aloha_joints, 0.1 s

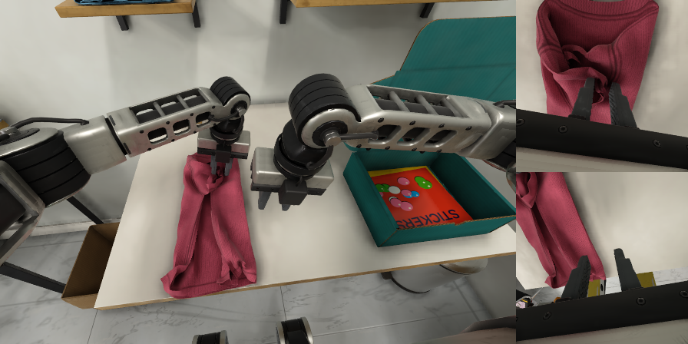R joints 71 38 -76 130 -106 91 95, 326 -70 902, 9 17 -98, -9 -98 -18, 34. L joints 71 6 -83 69 -117 97 56, 494 33 818, 4 20 -98, -10 -97 -21, 22. Torso joints 379. Base. Head -8 50. Camera 116 -11 1247, 64 -9 -77, -14 -99 0
[1.248, 0.110, -1.452, 1.202, -2.033, 1.691, 0.974, 0.20, 1.234, 0.658, -1.329, 2.273, -1.849, 1.589, 1.656, 0.31, 0.379, 0.000, 0.000, 0.000, -0.139, 0.874]

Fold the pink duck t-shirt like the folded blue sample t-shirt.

[1.259, 0.104, -1.447, 1.205, -2.026, 1.704, 0.980, 0.22, 1.234, 0.658, -1.329, 2.273, -1.849, 1.589, 1.656, 0.31, 0.379, 0.000, 0.000, 0.000, -0.139, 0.874]
